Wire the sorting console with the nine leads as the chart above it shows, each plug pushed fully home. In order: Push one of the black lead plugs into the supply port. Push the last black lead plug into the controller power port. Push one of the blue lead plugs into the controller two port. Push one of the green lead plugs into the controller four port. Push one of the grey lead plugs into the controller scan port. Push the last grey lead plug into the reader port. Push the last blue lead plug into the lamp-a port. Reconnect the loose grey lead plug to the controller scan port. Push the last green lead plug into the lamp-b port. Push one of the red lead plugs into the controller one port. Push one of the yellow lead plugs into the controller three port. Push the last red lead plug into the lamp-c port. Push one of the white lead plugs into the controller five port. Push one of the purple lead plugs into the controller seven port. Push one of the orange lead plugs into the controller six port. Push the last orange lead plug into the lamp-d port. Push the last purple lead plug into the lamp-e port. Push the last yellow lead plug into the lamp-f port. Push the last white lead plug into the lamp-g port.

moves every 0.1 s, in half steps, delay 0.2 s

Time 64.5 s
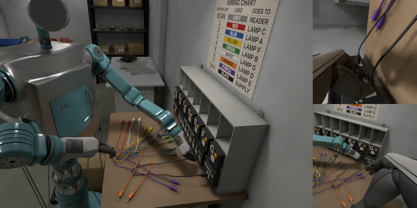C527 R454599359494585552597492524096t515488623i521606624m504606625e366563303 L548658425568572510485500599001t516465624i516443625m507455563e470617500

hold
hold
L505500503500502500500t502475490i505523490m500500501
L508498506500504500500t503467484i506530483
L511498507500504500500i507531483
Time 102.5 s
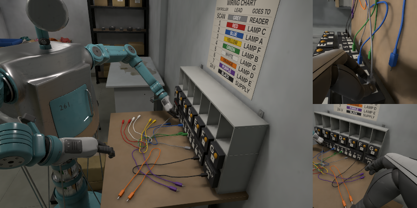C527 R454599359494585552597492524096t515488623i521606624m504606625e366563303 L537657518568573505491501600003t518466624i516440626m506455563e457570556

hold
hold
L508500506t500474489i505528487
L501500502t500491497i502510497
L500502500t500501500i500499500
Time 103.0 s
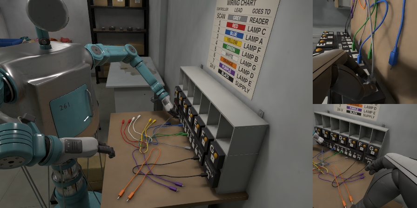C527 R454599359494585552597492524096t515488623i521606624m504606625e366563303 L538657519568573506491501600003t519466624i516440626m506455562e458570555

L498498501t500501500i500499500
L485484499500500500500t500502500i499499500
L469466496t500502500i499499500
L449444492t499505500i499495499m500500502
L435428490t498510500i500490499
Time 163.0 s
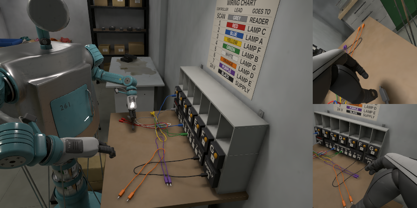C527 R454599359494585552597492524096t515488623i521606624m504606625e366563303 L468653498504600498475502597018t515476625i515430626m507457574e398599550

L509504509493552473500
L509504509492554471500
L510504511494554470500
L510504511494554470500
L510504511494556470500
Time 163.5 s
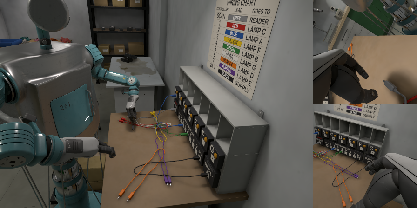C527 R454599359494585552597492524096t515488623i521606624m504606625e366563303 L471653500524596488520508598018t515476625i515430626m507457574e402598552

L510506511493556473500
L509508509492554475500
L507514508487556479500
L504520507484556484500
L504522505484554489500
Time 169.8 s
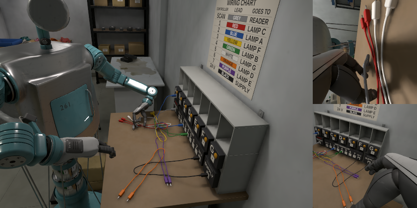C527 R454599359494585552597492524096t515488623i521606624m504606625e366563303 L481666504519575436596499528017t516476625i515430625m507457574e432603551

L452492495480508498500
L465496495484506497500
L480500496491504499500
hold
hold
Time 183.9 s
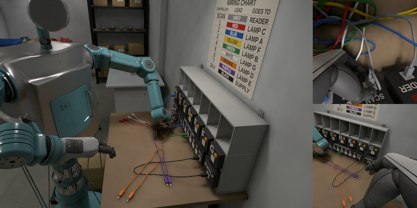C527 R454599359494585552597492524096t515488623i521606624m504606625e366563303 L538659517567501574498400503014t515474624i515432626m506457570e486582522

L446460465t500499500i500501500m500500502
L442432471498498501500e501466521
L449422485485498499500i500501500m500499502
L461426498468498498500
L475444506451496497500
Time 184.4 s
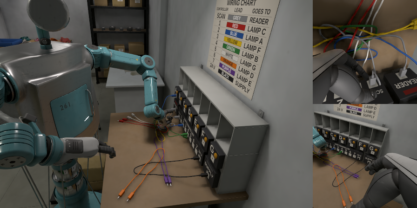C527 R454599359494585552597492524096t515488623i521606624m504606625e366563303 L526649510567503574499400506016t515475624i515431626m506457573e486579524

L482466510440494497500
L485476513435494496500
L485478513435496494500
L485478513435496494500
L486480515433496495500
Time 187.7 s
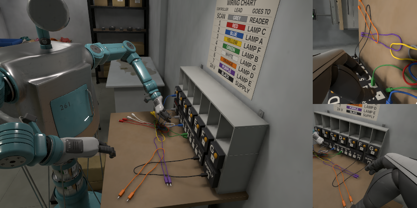C527 R454599359494585552597492524096t515488623i521606624m504606625e366563303 L523646490570571493510500599012t515472624i516434626m506456574e456566557

L530560475
L539574483
L540570489
L540550495
L538528500
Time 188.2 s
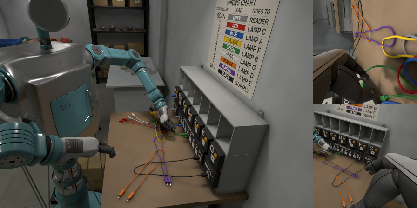C527 R454599359494585552597492524096t515488623i521606624m504606625e366564303 L530658483570571488516500599012t515472624i516434626m506456574e465578549

L530514501
L517504501
L507500502
hold
hold
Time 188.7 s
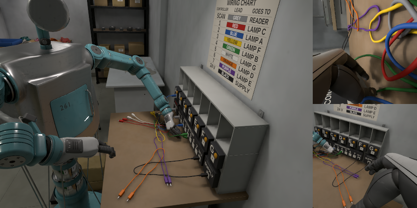C527 R454599359494585552597492524096t515488623i521606624m504606625e366564303 L539668482570571489516500599012t516472624i516434626m506456574e470584543

Lt499501500
L511502503500502500500
L520502502
L522502503
L525504504t498500500
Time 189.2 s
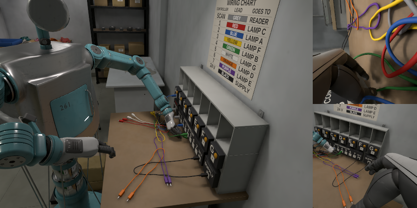C527 R454599359494585552597492524096t515488623i521606624m504606625e366564303 L540668482570571489516500599012t516472624i516434626m506456574e470584542

L523508507
L519508506
L522510509t499502500
L522514509
L523512511t500503501
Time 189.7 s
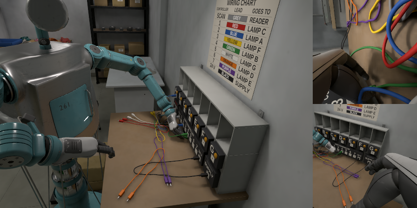C527 R453599359494585552597492524096t515488623i521606624m504606625e366564303 L543668481570570489516500599010t514470624i516434626m506456574e473585540

Lt501504501
Lt502505501
hold
Lt503506501m500499501
Lt503506500m500499502
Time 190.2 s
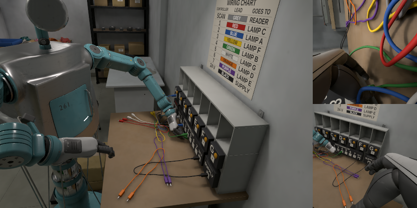C527 R454599359494585552597492524096t515488623i521606624m504606625e366564303 L544669481571570489517499599009t513470624i516434626m506457573e473585539

Lt503506500
L509506509499502503500t502507500
Li499500500m500498502
hold
Lt501508501
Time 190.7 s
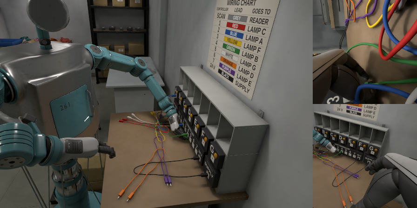C527 R454599359494585552597492524096t515488623i521606624m504606625e366564303 L546670481570570489516499599010t516470624i516434626m506457574e474585538

Lm500498502
hold
Lt501508501m500498503
Lt500504500i500501500m500498502
L503506509499500503500t500503500
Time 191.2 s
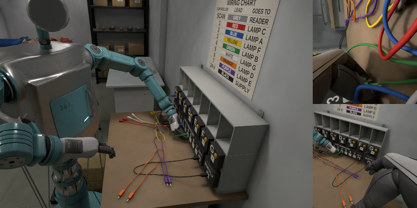C527 R454599359494585552597492524096t515488623i521606624m504606625e366564303 L546670481570570489516499599011t515471624i515434626m506457574e474585538

L502508512497500503500
L502510512496502499500t501503500i501502499
L502514512497502492500
hold
L502512512499500498500t501500500i500503500m500499500
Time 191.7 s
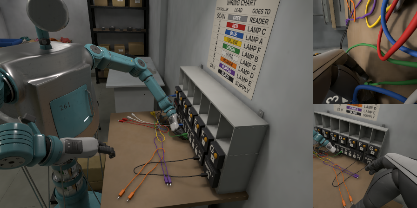C527 R454599359494585552597492524096t515488623i521606624m504606625e366564303 L546670481571569488516500599010t514470624i515434625m506457574e474586538

L502512512t502495499i501507499m500500498
Lt502489497i502512497m500500497
Lt502490497i502513496m500500497
Lt501499500i501507499m500500497
Lt500504502i500503500m500500497
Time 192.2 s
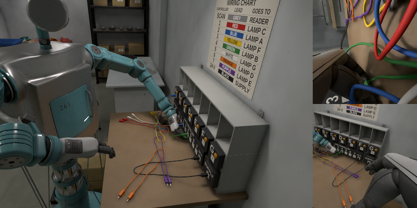C527 R454599359494585552597492524096t515488623i521606624m504606625e366564303 L546670482573568487517501599003t515464623i515436625m507456572e472588538

L501510508t501501501i501505499m500500497
L499504504502500499500t501497499i501508498m500500497
L498502501504500499500t501495498m500500497
L496502499t501493498i501509498m500500497
L494502502m500500497
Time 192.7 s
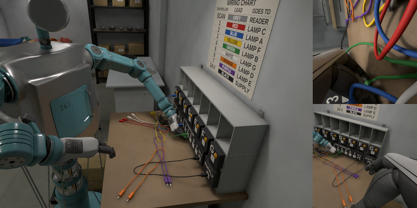C527 R454600359494585552597492524096t515488623i521606624m504606625e366564303 L546670481573567487517500599004t515465624i515438625m507456568e472588538

L492502501
Li501508498m500499498
hold
L498502501
hold
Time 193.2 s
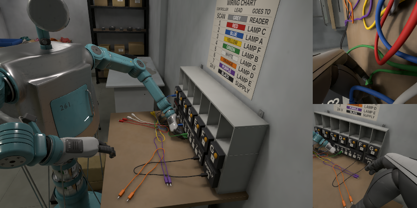C527 R454599359494585552597492524096t515488623i521606624m504606625e366564303 L545670481573567488517499599002t515464623i516440625m507455564e472588539

hold
Lt501493498i501507498m500500499
hold
hold
hold
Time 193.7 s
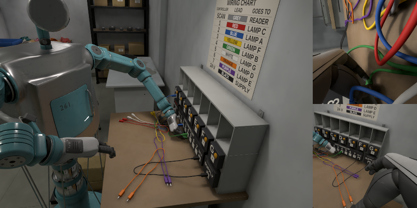C527 R454599359494585552597492524096t515488623i521606624m504606625e366564303 L545670481573567488517499599001t515464623i516440625m507455563e472588539

hold
hold
hold
hold
hold
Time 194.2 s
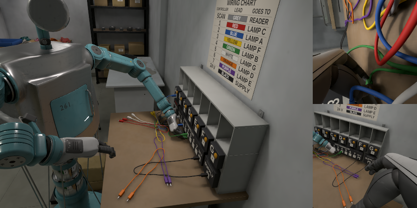C527 R454599359494585552597492524096t515488623i521606624m504606625e366564303 L545670481573567488517499599001t515463623i516440625m507455563e472588539

hold
L481502500498498501500t501492498i501510497
L462500500498496501500t502487496i503515495
L448498501499490504500t502486495
L448492501501486508500t502485495i503516495
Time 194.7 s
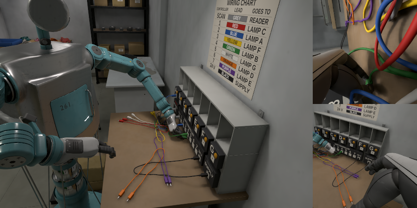C527 R454599359494585552597492524096t515488623i521606624m504606625e366564303 L542670481573567488516500599001t515464623i516440625m507455563e471588540

L458476501501486508500t502486495i502516494
L473458501501492504500t501488496i501514495
L483450499t501493498i501509497
L489448499t500495499i501508498
L494454500t501494499
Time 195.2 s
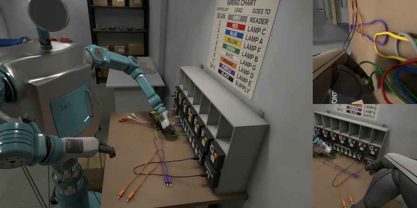C527 R454599359494585552597492524096t515488623i521606624m504606625e366564303 L532664482571571496506500600000t515463623i516441625m507455563e462586548

L496464501
L498480501t501493498
hold
hold
hold
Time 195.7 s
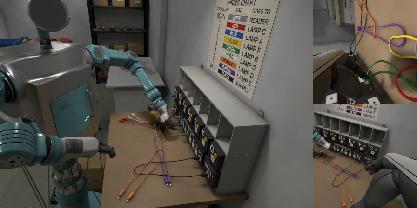C527 R454599359494585552597492524096t515488623i521606624m504606625e366564303 L530655482571571496506500600002t515464624i516441626m507455562e461579552

hold
hold
hold
L500500500500498500500
hold
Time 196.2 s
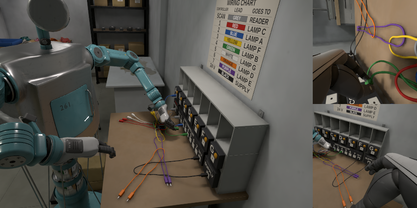C527 R454599359494585552597492524096t515488623i521606624m504606625e366564303 L530655482571571495506500600002t515464624i516441626m507455562e461579552

hold
hold
hold
hold
hold
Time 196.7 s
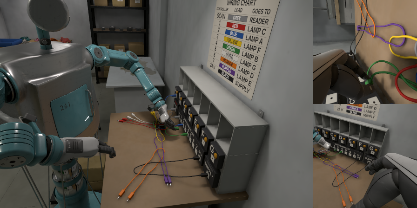C527 R454599359494585552597492524096t515488623i521606624m504606625e366564303 L530655482571571496506500600002t515464624i516441626m507455562e460579552

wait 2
L499478503
L498452507500498500500
L497426516500496500500
L492410528501494502500
L489402548500490500500
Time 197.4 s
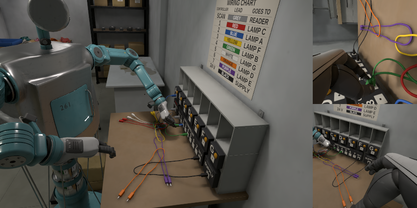C527 R454599359494585552597492524096t515488623i521606624m504606625e366564303 L530650482571570496505500600002t515464624i516441626m507455562e460576553

L482410567500486500500t500492497
L477430588498484501500t501490497i502510497
L475452601498484501500t501489496i502512496
L476482605500486500500t501488496i502513495
L482506597500488500500t501489497i502512496
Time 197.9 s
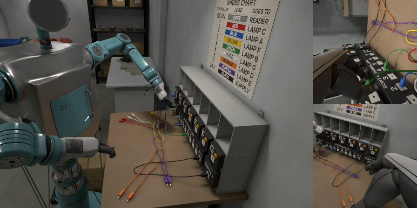C527 R454599359494585552597492524096t515488623i521606624m504606625e366564303 L526626500571571504493500600001t515464624i516441626m507455562e448555561

L503526573500490500500t500494498i501507497
L523538545i501507498
L530536522
L527526510t501493498
hold
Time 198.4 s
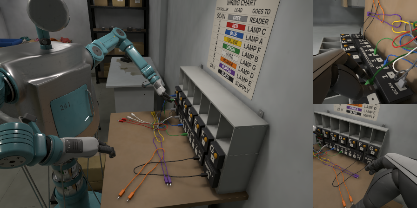C527 R454599359494585552597492524096t515488623i521606624m504606625e366564303 L525630519570571510485501599002t515464624i516441625m507455563e441547562

L504502501
hold
hold
L500502500500498500500
hold
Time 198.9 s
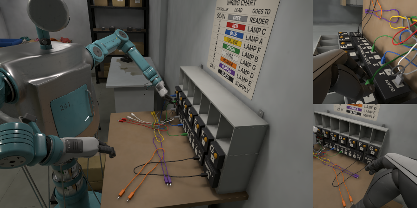C527 R454599359494585552597492524096t515488623i521606624m504606625e366564303 L528633520570571510485500599002t515464624i516441626m507455562e444550561

hold
hold
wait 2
L500498500501500502500
L503498501499500511500
L505498503498498520500
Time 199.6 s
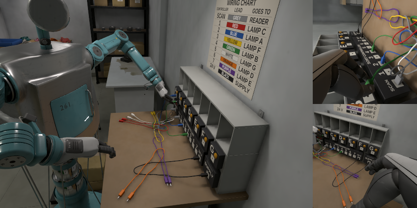C527 R454599359494585552597492524096t515488623i521606624m504606625e366564303 L528633520570571511484500599002t515464624i516441626m507455562e444550562

L507498502496498527500
L507496502495498529500e547456470
L506498500497498528500
L506498500497498524500
L504500499497498518500
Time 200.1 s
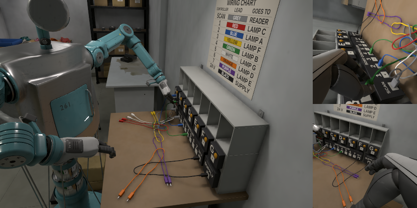C527 R454599359494585552597492524096t515488623i521606624m504606625e366563303 L529633521554583509483500599002t515464624i516441626m507455562e453541557

hold
L500500500499500503500
hold
hold
hold
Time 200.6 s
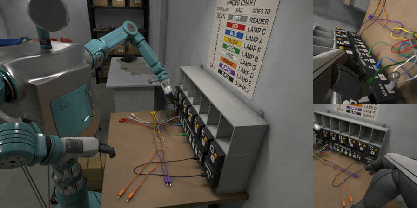C527 R454599359494585552597492524096t515488623i521606624m504606625e366563303 L529633520545589508482500598002t515464624i516441626m507455562e459537552

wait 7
Lt499493498i501509497
hold
hold
hold
hold
hold
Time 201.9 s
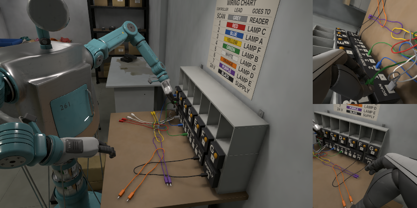C527 R454599359494585552597492524096t515488623i521606624m504606625e366563303 L529633520545589508482500598002t515464624i516441625m507455562e459537552

hold
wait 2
L503500501499498504500
L507500502499496509500
L509498503499496509500
L509498501500498506500
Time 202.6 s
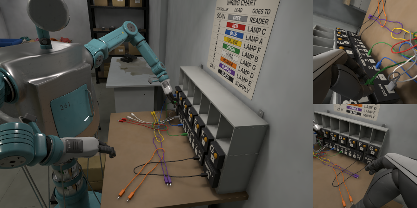C527 R454599359494585552597492524096t515488623i521606624m504606625e366563303 L530633520544589508482500598002t514464624i516441625m507455562e460537551

L509500501499498504500
L511500501
L511500501
L509500501
hold
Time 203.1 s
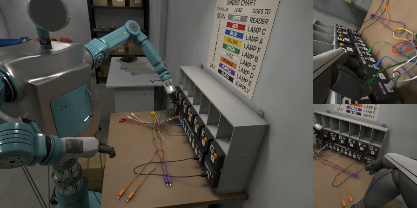C527 R454599359494585552597492524096t515488623i521606624m504606625e366563303 L532633521539592509480500598002t514464624i516441625m507455562e464535548

L503500501
Lt501492498i501507498
Lt501490497i502509497
Lt501489496i502511496
Lt501487495i502513495
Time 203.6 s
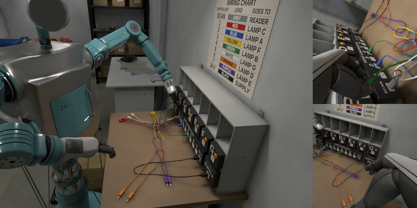C527 R454599359494585552597492524096t515488623i521606624m504606625e366563303 L533633521539592509480500598002t514465624i516441625m507455562e464536548

Lt501492497i501509497
Lt501493498i501507498
Lt501493498i501508498
Lt501493498i501507498
hold
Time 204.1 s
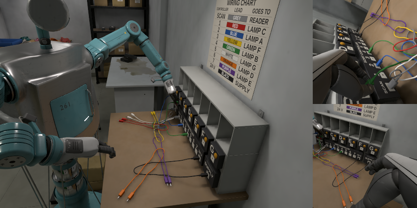C527 R454599359494585552597492524096t515488623i521606624m504606625e366563303 L533633521539592509480500598001t515464623i516442625m507455563e464536548

Lt501490497i501510496
Lt501493498i501508497
Lt501492498
Lt501490497i502510497
hold
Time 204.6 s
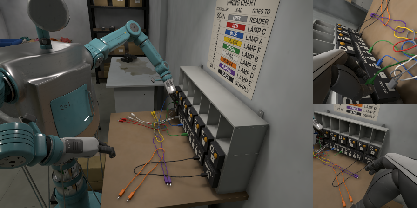C527 R454599359494585552597492524096t515488623i521606624m504606625e366563303 L533633521539592509480500598001t515464624i516441625m507455563e464536548

Lt501491498i501508498
Lt501493498i501507498
hold
Lt501492497i501509497
Lt501493498i501508498
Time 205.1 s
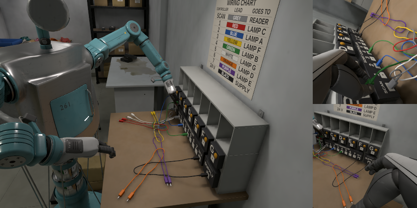C527 R454599359494585552597492524096t515488623i521606624m504606625e366563303 L533633521539592509480500598001t515464624i516441626m507455563e464536548

Lt501491497i501510497
L504500501t502486495i502515494m500500501
L506498500501498502500t502485495i502516494
L511498503t502482494i503517493
L517498507t502479492i504520492
L520498510t502476490i504524490m500500499
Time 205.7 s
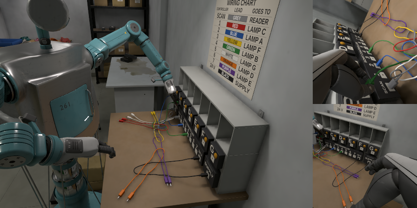C527 R454599359494585552597492524096t515488623i521606624m504606625e366563303 L533633521538592509479499598001t515464624i516442625m507455563e465536547

L520498510t502473488i503527487
L523498507t502470486i502530484
L526498508t503468483i505534481
Lt502468484
L513500508t502468484
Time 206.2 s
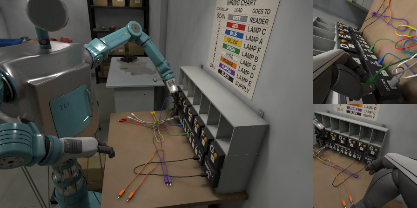C527 R454599359494585552597492524096t515488623i521606624m504606625e366563303 L536632522538592508479500598000t518462624i516441625m507455562e467536546

hold
hold
hold
L506500504t500483494i503518493
L501500502t500501500i500501500
L500500500i500499500
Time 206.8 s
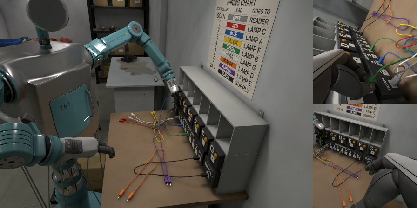C527 R454599359494585552597492524096t515488623i521606624m504606625e366563303 L537632522538592508479500598000t518462624i516441625m507455562e468537546

L498498501t500501500i500499500
L485484499t500501500i500499500
L470468493499498498500t500502500i500498500
L461458485501484496500t499508500i499494499m500501504
L461460479501468496500t498508500i499495499
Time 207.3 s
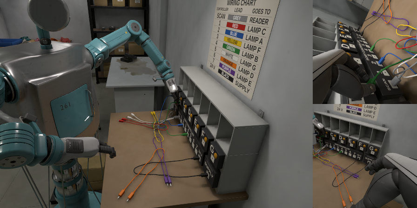C527 R454599359494585552597493524096t515488623i521606624m504606625e366563303 L535630521539592509479499598003t518465624i516438626m507455562e466535546

L475476475502452493500t498507500m499501508
L491492473503442491500i500499500m499500504
L497500473503440491500
L498502475506438492500m500500502e493572530
L496502476508438491500
